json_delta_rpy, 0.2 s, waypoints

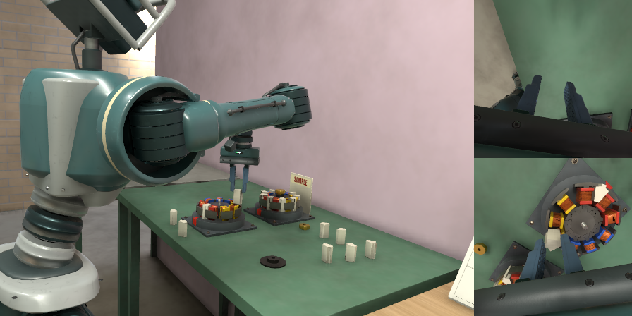R 476 33 939, 0 0 -100, -64 77 0, 24. L 417 367 951, 0 0 -100, 84 -54 0, 35. Base. Camera -286 -784 1206, 67 73 -16, 74 -67 5

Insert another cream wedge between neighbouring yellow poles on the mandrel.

{"right": {"position": {"x": 0.0, "y": 0.0, "z": -7.0}, "grip": 0.00}, "left": {"position": {"x": -0.1, "y": 0.1, "z": 0.0}}, "base": {"forward": -0.2, "left": -0.2, "turn_left": 0.0}}
